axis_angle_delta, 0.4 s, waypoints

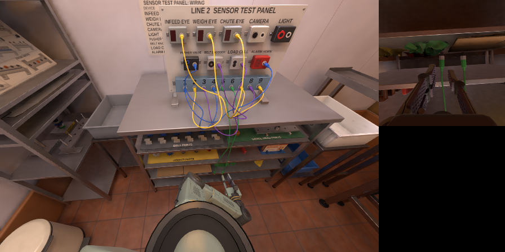R 646 -176 424, 92 27 -28, -26 96 7, 28. Base. Head 10 45. Camera 236 14 1313, 70 12 -71, 17 -99 0

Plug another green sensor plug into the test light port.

position: 4.5 1.3 -1.8; rotation: 0.60 0.79 -0.14 1.2
head: -0.1 -0.1
